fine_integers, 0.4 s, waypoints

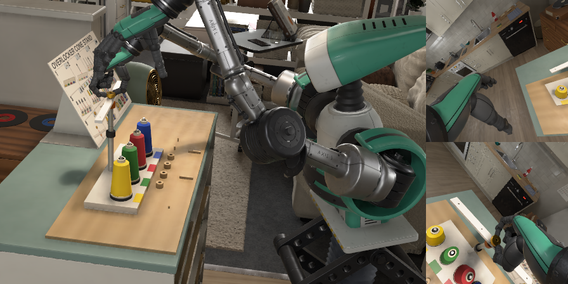R 636 -228 1108, 0 1 -100, 100 10 0, 5, tips 11 32 107, 24 61 107, 7 44 71, -10 42 64, -22 40 58. L 584 120 1296, 0 -1 -100, -100 0 0, 96, tips 15 12 123, 21 -106 124, 4 -106 125, -13 -107 122, -28 -104 102. Base. Camera 602 1126 1627, -17 -89 -43, -99 15 8
63624,-22763,110759,-21045,-23231,-38,499,1061,3249,10726,2399,6084,10732,657,4413,7128,-955,4163,6351,-2173,4029,5761,58413,12027,129618,22215,-22196,100,9600,1508,1201,12308,2108,-10567,12423,399,-10621,12529,-1253,-10688,12155,-2813,-10438,10221,0,0,0

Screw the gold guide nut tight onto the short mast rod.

63605,-22695,110716,-21046,-23232,-35,0,2075,3887,10343,1937,5330,10334,657,4414,7052,-956,4162,6356,-2158,4030,5772,58401,12050,129622,22214,-22194,104,9600,1508,1201,12308,2108,-10565,12424,399,-10619,12530,-1253,-10691,12154,-2813,-10437,10222,-2,4,2
